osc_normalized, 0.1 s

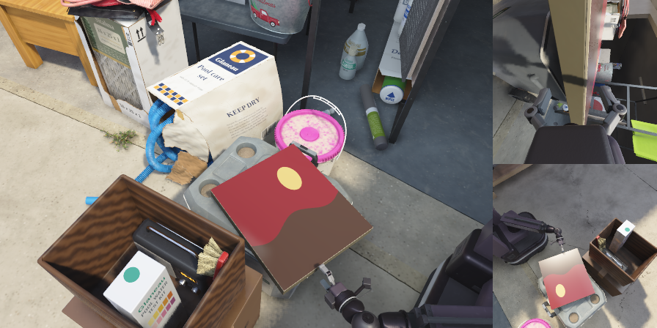R 269 -566 470, -37 -89 -26, -7 -26 96, 70. Camera 743 -475 1577, -48 -38 -79, -62 79 -1

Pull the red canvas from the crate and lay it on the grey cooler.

[-0.016, -0.017, 0.055, -0.070, 0.025, 0.000, -0.99]
